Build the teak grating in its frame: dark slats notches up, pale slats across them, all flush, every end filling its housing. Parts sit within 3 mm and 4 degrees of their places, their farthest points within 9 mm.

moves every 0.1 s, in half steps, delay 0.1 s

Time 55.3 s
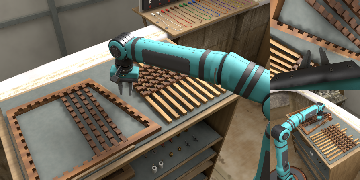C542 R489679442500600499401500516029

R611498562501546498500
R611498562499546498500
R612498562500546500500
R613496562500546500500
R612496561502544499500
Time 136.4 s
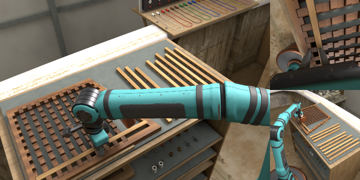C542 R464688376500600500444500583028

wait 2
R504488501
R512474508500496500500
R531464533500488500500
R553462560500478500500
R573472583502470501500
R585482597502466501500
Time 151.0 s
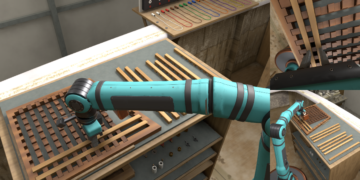C542 R458686383500600500444500583028

R502518497
R501520498
R501522498
R501522498500500500500
hold
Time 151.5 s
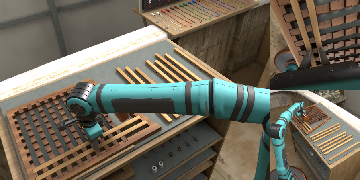C542 R459688383500600500445500583028

R501516498
R501508498
R501504498
R501502498
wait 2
R504486501500498500500
R507472507500494500500
R518464527500484500500
R532466546500472500500
R540476564500462500500
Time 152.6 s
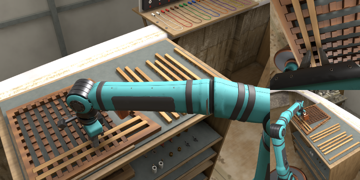C542 R459685384500600500442500581028

R547482573500456500500
R548488575501452501500
R550492577501452501500
R549494577501452502500
R549496578500454500500
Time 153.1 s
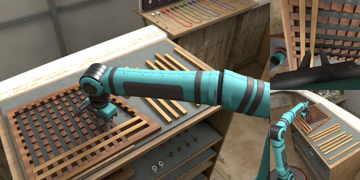C542 R468682399500600500419500559028

R549496578500454500500
R548496579502454499500
R549496577502452499500
R549498578502452499500
R549498578500452500500
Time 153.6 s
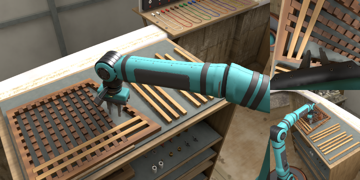C542 R478682416500600500404500527028

R549498578500452502500
R548498576502454502500
R549496577502454500500
R549498577502454500500
R548498578500452500500
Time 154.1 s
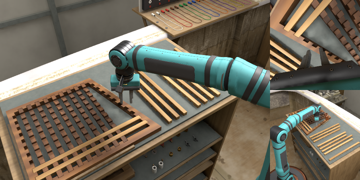C542 R488682433500600500400500492028

R549500578500452500500
R549502576502452500500
R547508573502456501500
R543512566502460501500
R534516551500470500500
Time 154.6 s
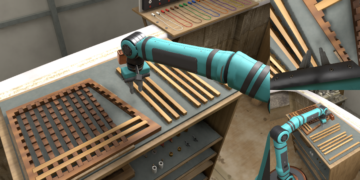C542 R498683449500600500409500458028

R522518535500478500500
R513514517
hold
hold
hold
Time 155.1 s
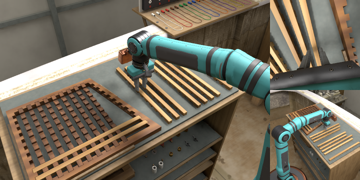C542 R502687457500600500417499445028

R503508499
R503518499
R503526499
R502524497500498500500
R502516497
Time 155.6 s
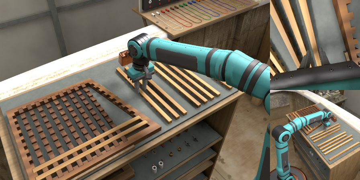C542 R503690457500600500417500445028

hold
hold
hold
R503496499500500500472
hold
hold
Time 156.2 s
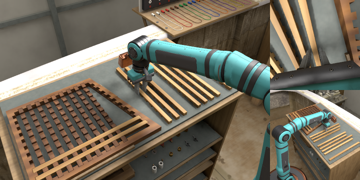C542 R503692457500600500417500444026

hold
R501494498
R501480498
R499462494500502500500
R489442481502514501500
R474430463500526500500
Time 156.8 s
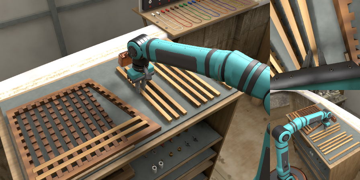C542 R502689457500600500417500444017

R460436448500536500500
R450450439500542500500
R447466433500546500500
R447478431500546500500
R448486431500548500500
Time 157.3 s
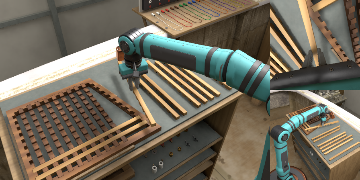C542 R494678446500600500406500467017

R448494432500548500500
R446496430500548502500
R446496431500546502500
R447496431500546502500
R446496431498546500500
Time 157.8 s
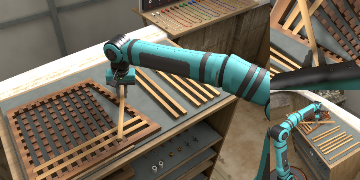C542 R482677432500600501400500502017

R447496431498548500500
R446498432498548500500
R446498431500548500500
R447496431498546501500
R447496431498546501500
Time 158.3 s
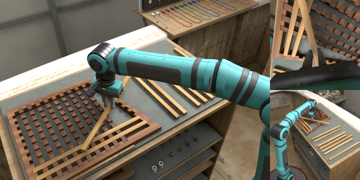C542 R470677418500600500407500537017

R446498430498548501500
R446502430498548501500
R446504430499548503500
R448506434498546504500
R451510437497542503500
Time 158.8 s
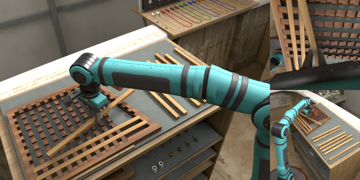C542 R458677403500600500426500567017

R462518450499534501500
R473526464499524502500
R487526480
R497520490500506500500
R502510497
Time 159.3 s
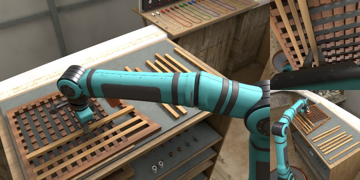C542 R450682393498600499444500583017

R501502498500500500500
hold
R503498499
hold
hold
R503500499
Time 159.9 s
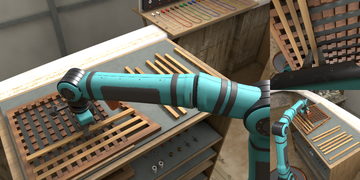C542 R450684393498600499444500583017

R503504499
R503506499
R503506499
R504504501
R506502502
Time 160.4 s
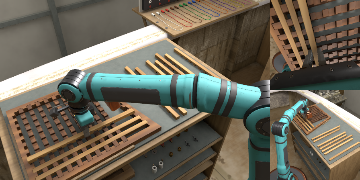C542 R450685393498600499444500583017

R507502500501500498500
R506504499
R503508499501500498500
R503510499
R501514498
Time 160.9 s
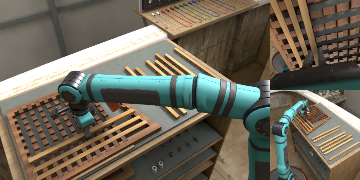C542 R450686393500600500444500583017

R501514498
R502514497
R501514498
hold
hold
R501508498
R501504498
R501502498
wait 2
R503496499
hold
